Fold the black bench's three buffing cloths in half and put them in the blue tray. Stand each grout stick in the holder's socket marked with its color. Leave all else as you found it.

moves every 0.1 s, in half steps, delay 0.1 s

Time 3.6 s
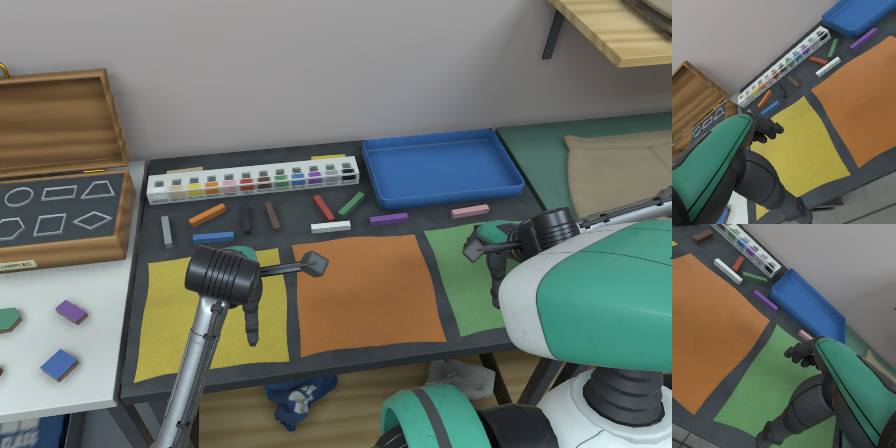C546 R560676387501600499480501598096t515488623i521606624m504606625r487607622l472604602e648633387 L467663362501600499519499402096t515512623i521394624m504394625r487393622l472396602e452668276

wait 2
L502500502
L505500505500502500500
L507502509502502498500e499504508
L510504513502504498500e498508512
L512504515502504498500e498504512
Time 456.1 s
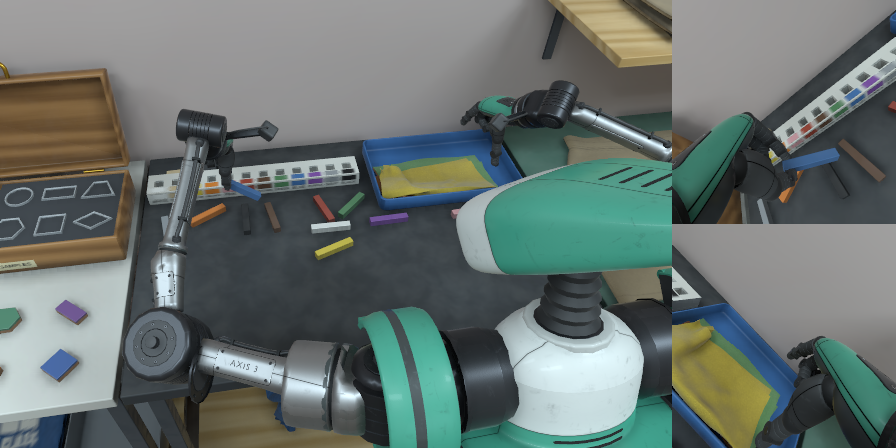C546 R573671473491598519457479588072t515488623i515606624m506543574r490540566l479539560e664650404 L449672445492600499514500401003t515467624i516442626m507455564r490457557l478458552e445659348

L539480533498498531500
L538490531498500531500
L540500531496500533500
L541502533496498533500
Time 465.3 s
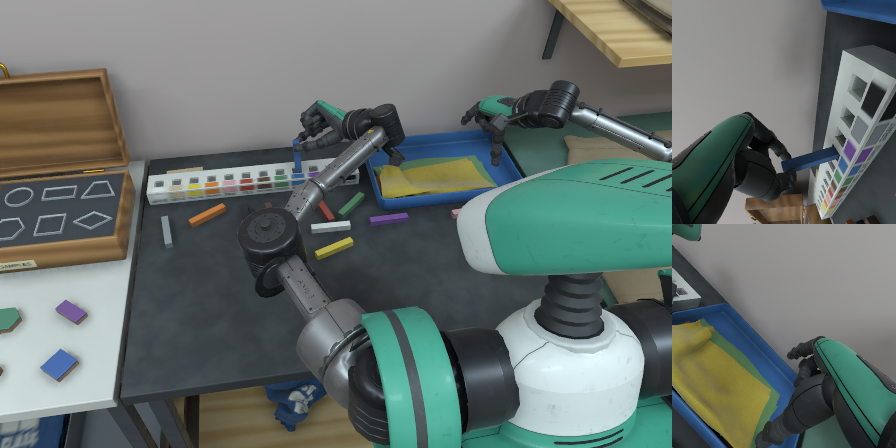C546 R573671473491598519457479588072t515488623i515606624m506543574r490540566l479539560e664650404 L480676474415552492511504401003t514467624i516442626m507455564r490457557l478458552e474657385

L500512500
L500510500
L500510500
L500510500t502494499i501508498
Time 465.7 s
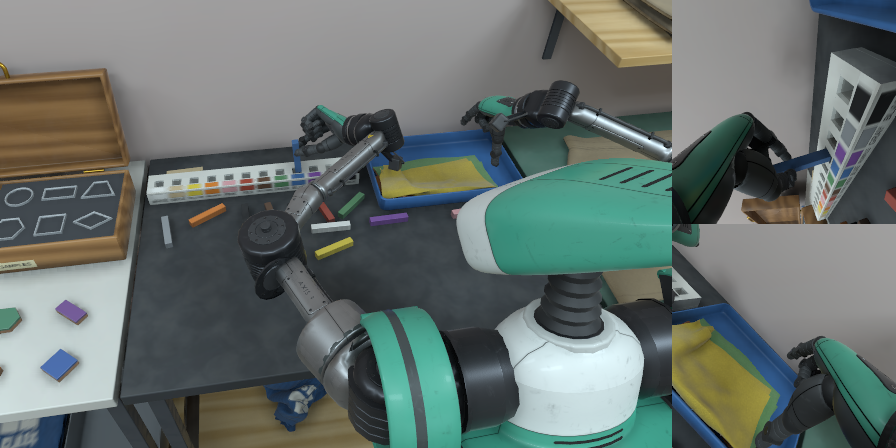C546 R573671473491598519457479588072t515488623i515606624m506543574r490540566l479539560e664650404 L480678474415552492511504401003t514467624i516442626m507455564r490457557l478458552e474658385

L500508500
hold
L500502498
hold
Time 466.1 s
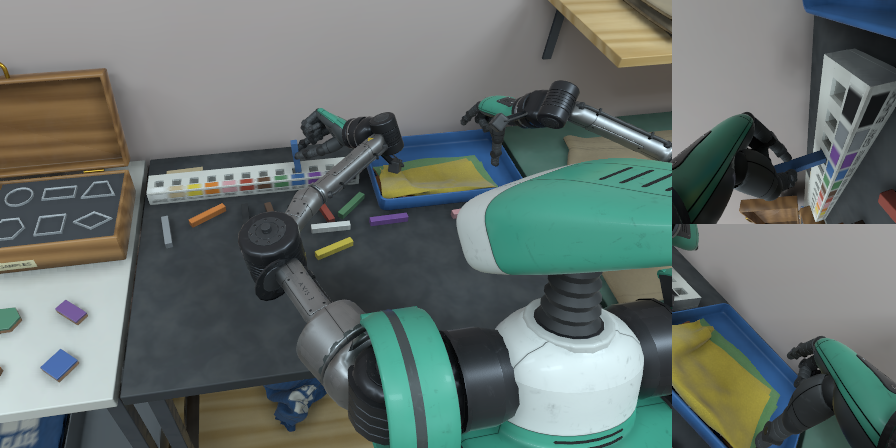C546 R573671473491598519457479588072t515488623i515606624m506543574r490540566l479539560e664650404 L480680474415552492511504401004t514468624i516443626m507455564r490457557l478458552e474659385

hold
L500500500
hold
hold
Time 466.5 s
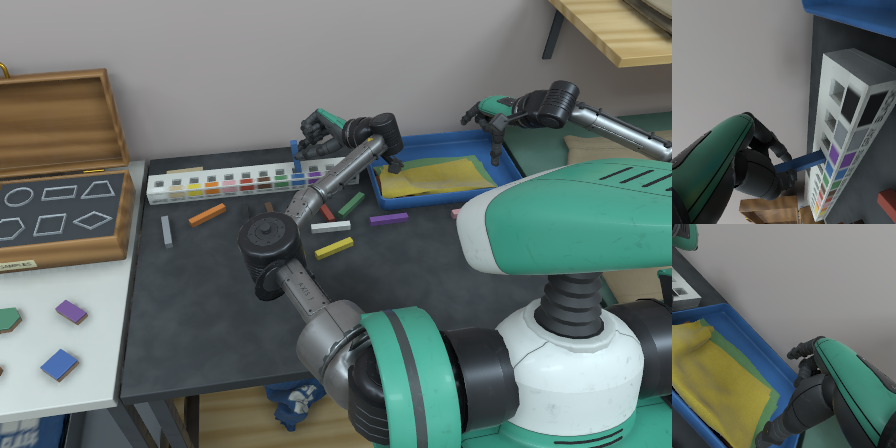C546 R573671473491598519457479588072t515488623i515606624m506543574r490540566l479539560e664650404 L480680474415552492511504401003t515467624i516443626m507455564r490457557l478458552e474659385

hold
hold
hold
Lt502492498i501508497
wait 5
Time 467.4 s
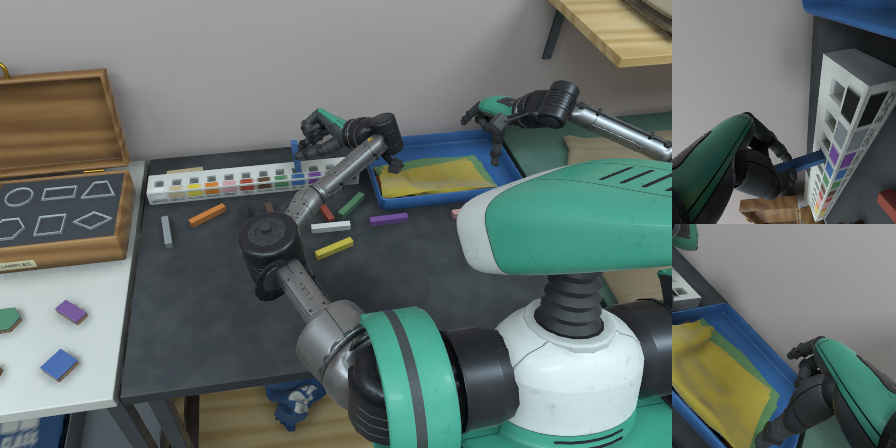C546 R573671473491598519457479588072t515488623i515606624m506543574r490540566l479539560e664650404 L480680474415552492511504401002t515467624i516443626m507455565r490457557l478458552e474659385

hold
hold
hold
hold
hold
hold
hold
hold
hold
hold
hold
hold
hold
hold
hold
hold
hold
hold
hold
hold
hold
hold
Lt503492498
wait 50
Lt503491498i501508498
hold
hold
hold
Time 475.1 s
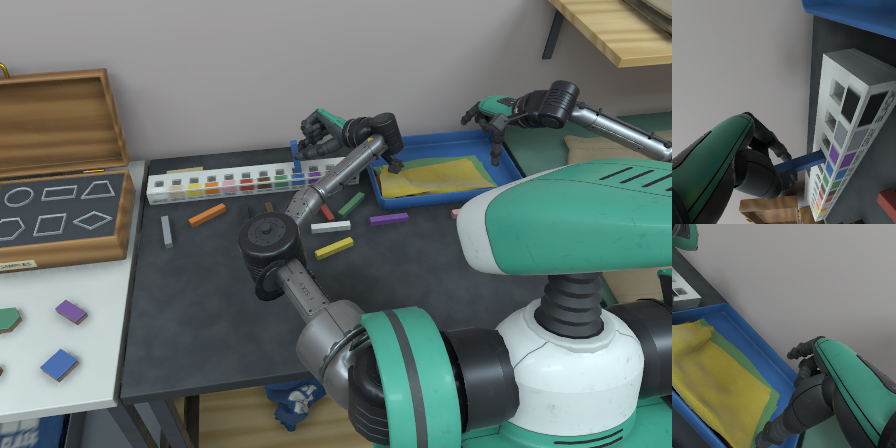C546 R573671473491598519457479588072t515488623i515606624m506543574r490540566l479539560e664650404 L480680474415552492511504401003t515467625i516443626m507455565r490457557l478458552e474659385

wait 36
L498500500500500498500
L496500501499500494500
L496500503497500492500
L496500503497500492500
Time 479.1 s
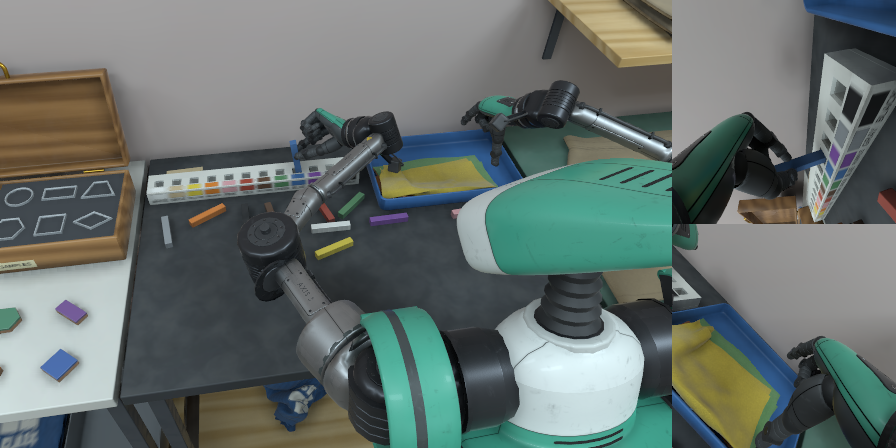C546 R573671473491598519457479588072t515488623i515606624m506543574r490540566l479539560e664650404 L480680474416553492511503401003t515467625i516443626m507455565r490457557l478458552e474659385

L496500503497502492500
L496502501497500494500
L498504500499500496500
L502506500
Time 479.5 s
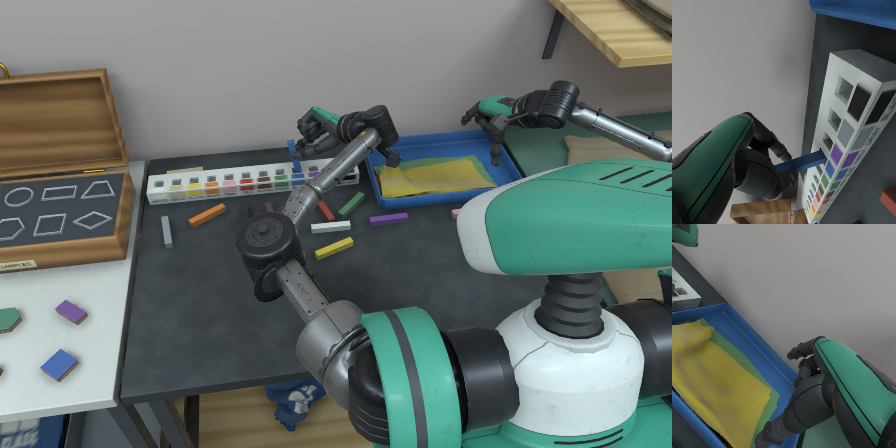C546 R573671473491598519457479588072t515488623i515606624m506543574r490540566l479539560e664650404 L479680474419557491511500401003t515467625i516443626m507455565r490457557l478458552e474659385

hold
L502504500
hold
hold
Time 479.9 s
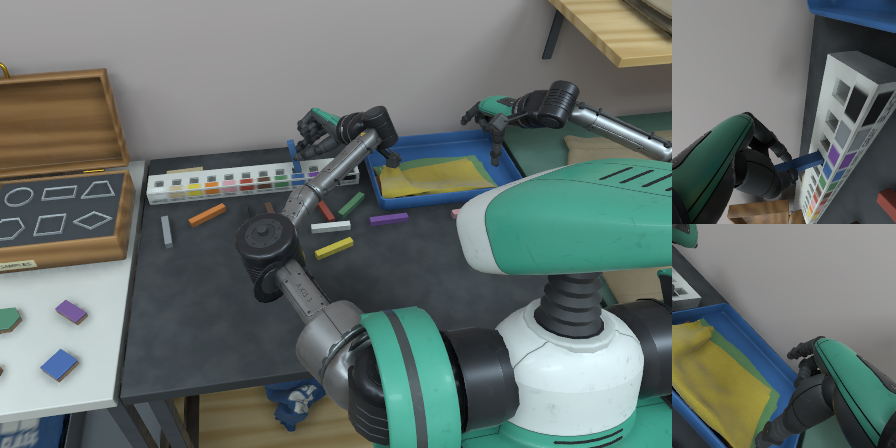C546 R573671473491598519457479588072t515488623i515606624m506543574r490540566l479539560e664650404 L479681474419558491511501401003t516467625i516443626m507455565r490457557l478458552e473659385

hold
hold
Lt501492497i502509497
hold
hold
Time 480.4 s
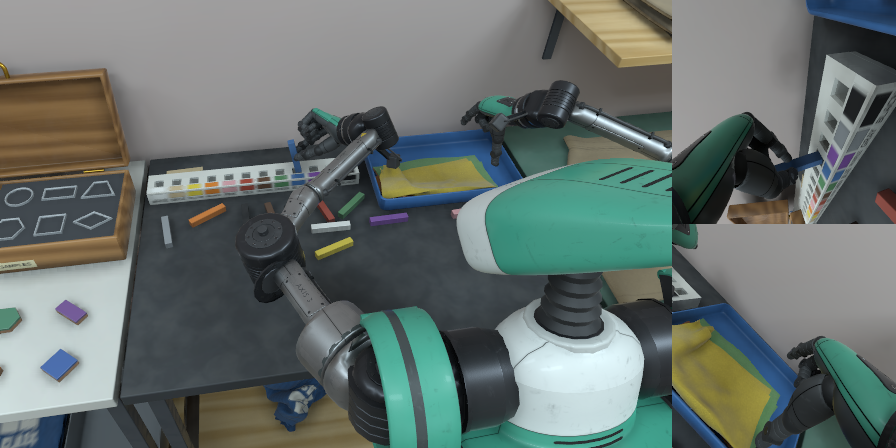C546 R573671473491598519457479588072t515488623i515606624m506543574r490540566l479539560e664650404 L480681474419558491511501401002t516466624i516444626m507455565r490457557l478458552e474660385

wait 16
Lt500492498i501509497
hold
hold
hold
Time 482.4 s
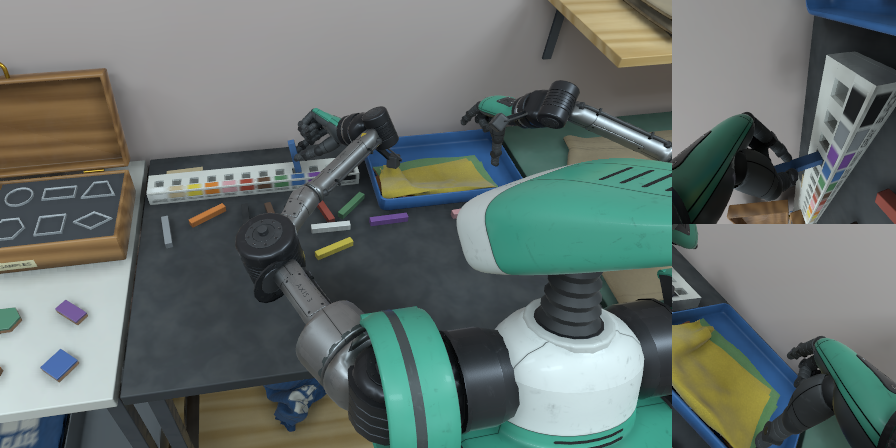C546 R573671473491598519457479588072t515488623i515606624m506543574r490540566l479539560e664650404 L480681474419558491511501401003t516468624i516443626m507455565r490457557l478458552e474660385

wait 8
L500498498500500502500
L500498498501500504500
L500496500503500506500
L502496500503500506500
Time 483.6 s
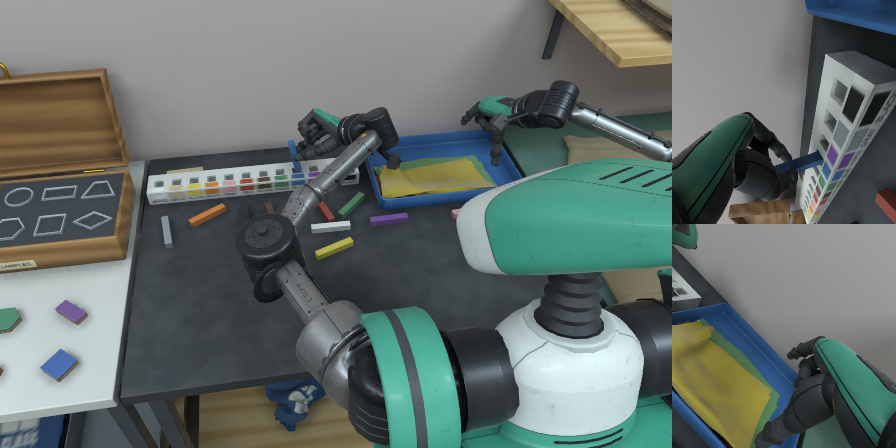C546 R573671473491598519457479588072t515488623i515606624m506543574r490540566l479539560e664650404 L479681474418557492511501401003t516468624i516443626m507455565r490457557l478458552e473660385

L504496497503500506500
L506498497501500506500
L506500497501500506500e502494502
L506500497503500506500
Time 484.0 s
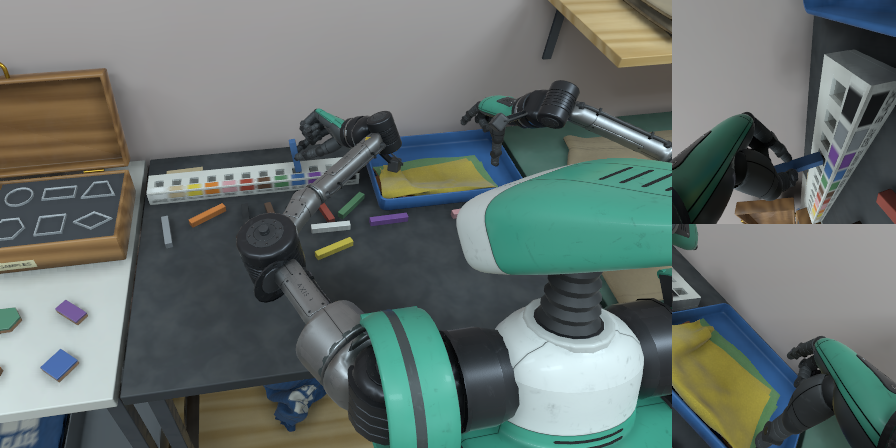C546 R573671473491598519457479588072t515488623i515606624m506543574r490540566l479539560e664650404 L480681474416554492511503401003t516468624i516443626m507455565r490457557l478458552e474660385

hold
hold
hold
hold
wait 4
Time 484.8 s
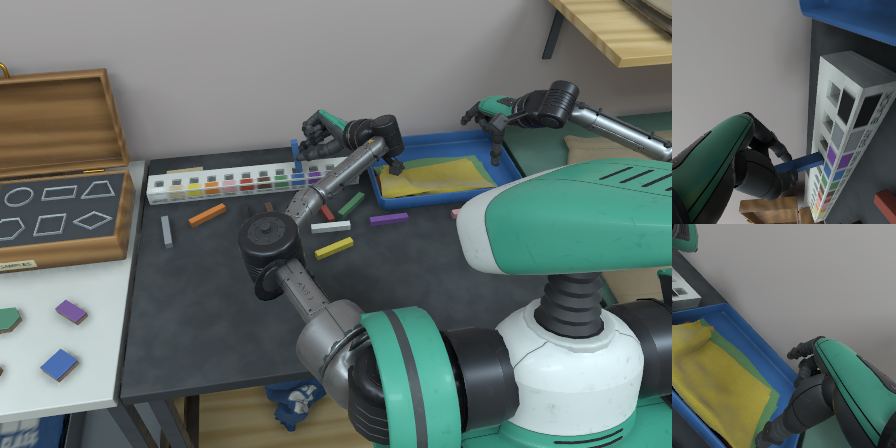C546 R573671473491598519457479588072t515488623i515606624m506543574r490540566l479539560e664650404 L481681474415552493511504401003t516468624i516443626m507455565r490457557l478458552e474659385

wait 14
Lt499491498
hold
hold
hold
hold
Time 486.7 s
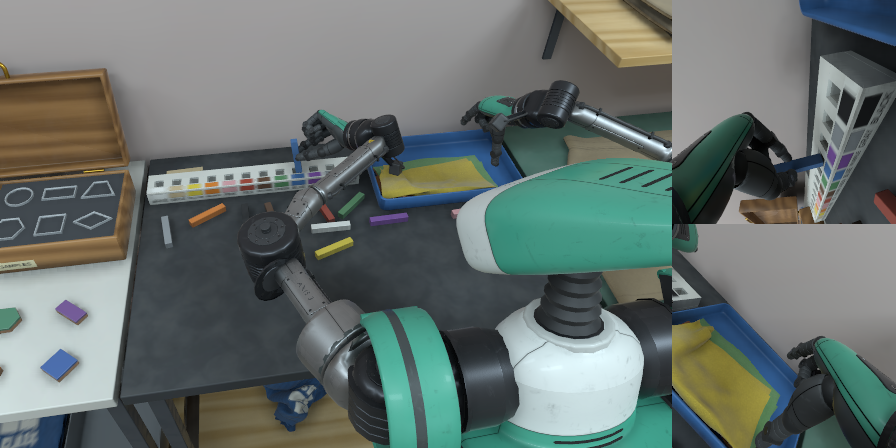C546 R573671473491598519457479588072t515488623i515606624m506543574r490540566l479539560e664650404 L481681474415552493511504401003t514468625i516443626m507455565r490457557l478458552e474659385

hold
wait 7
Lt502491497
hold
hold
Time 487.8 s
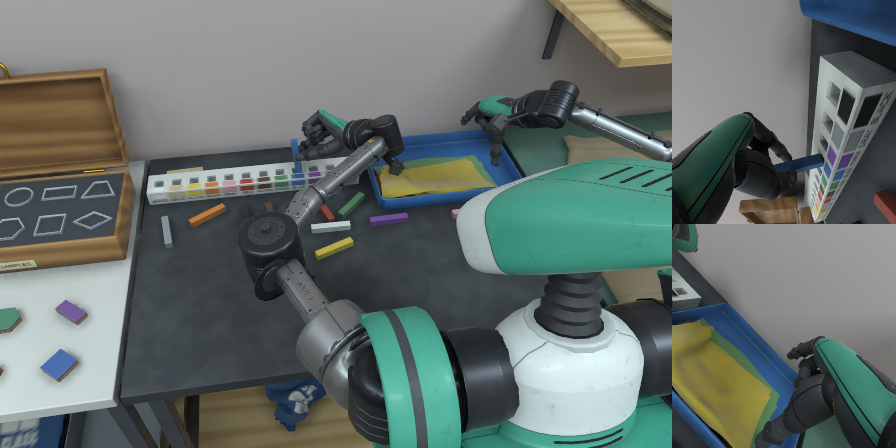C546 R573671473491598519457479588072t515488623i515606624m506543574r490540566l479539560e664650404 L481681474415552493511504401003t515468624i516443626m507455565r490457557l478458552e474659385

hold
hold
L500498500498500500500
L502498502
L502500502498500502500
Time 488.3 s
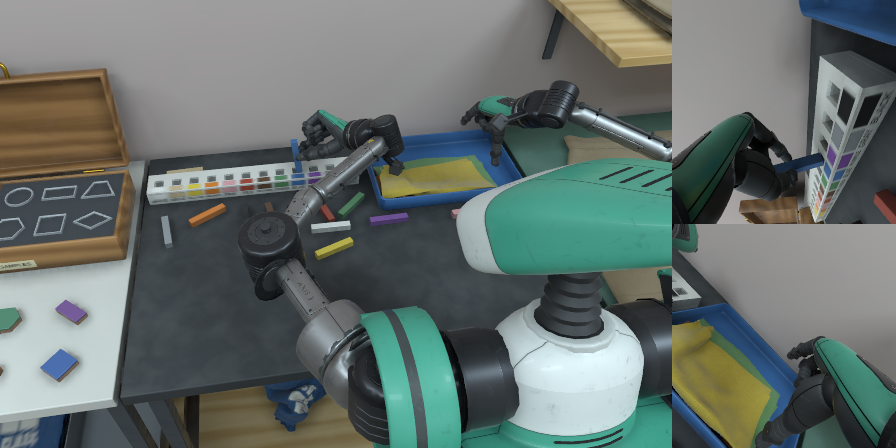C546 R573671473491598519457479588072t515488623i515606624m506543574r490540566l479539560e664650404 L481681474415551493511503401003t515468624i516443626m507455565r490457557l478458552e474659385

L500500500498500502500
L500500500
L500502500
L500504500
